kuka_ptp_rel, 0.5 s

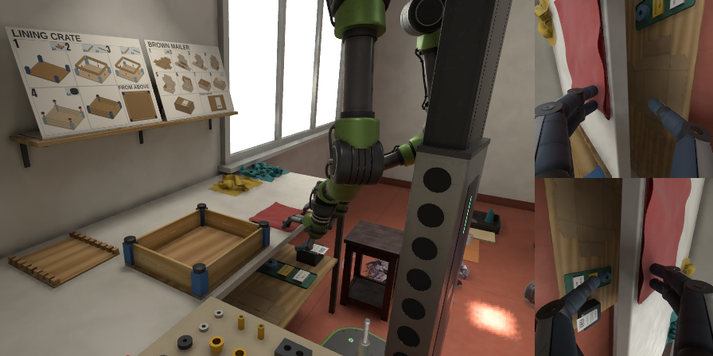R joints -33 -23 88 -3 -54 13, 348 -80 -18, 72 28 -64, 60 23 77, 69, tips 0 -42 146, 12 43 147, -12 43 147. L joints -49 -24 88 -9 -58 51, 321 82 -18, 77 -3 -64, -64 4 -77, 69, tips 0 43 146, 12 -43 147, -12 -44 147. Torso joints 759. Base. Camera -310 979 553, 61 -73 -31, -76 -65 2

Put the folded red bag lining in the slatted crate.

R: PTP_REL {A1 -3.11, A2 -2.40, A3 1.78, A4 -0.66, A5 0.46, A6 3.48}
R: GRIP(58.8)
R: SET_thumb({thumb_x 0.0, thumb_y 8.3, thumb_z 0.0})
R: SET_index({index_x 0.0, index_y -6.5, index_z 0.0})
R: SET_middle({middle_x 0.0, middle_y -6.3, middle_z 0.0})
L: PTP_REL {A1 -6.07, A2 -1.34, A3 1.26, A4 -0.66, A5 -0.81, A6 6.33}
L: GRIP(59.5)
L: SET_thumb({thumb_x 0.0, thumb_y -8.2, thumb_z 0.0})
L: SET_index({index_x 0.0, index_y 5.9, index_z 0.0})
L: SET_middle({middle_x 0.0, middle_y 5.1, middle_z 0.0})
